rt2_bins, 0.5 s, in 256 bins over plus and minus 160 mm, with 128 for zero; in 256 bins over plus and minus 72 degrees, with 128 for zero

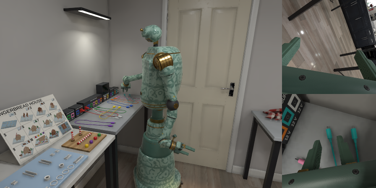R 216 -676 926, 4 -63 -78, -100 -6 0, 32. L -166 320 691, -90 31 -32, -2 69 72, 110. Base. Camera 401 1371 1437, -18 -95 -26, -98 18 1

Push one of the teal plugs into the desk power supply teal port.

0 130 106 107 127 128 129 205 128 128 128 128 128 128 0 128 128 128
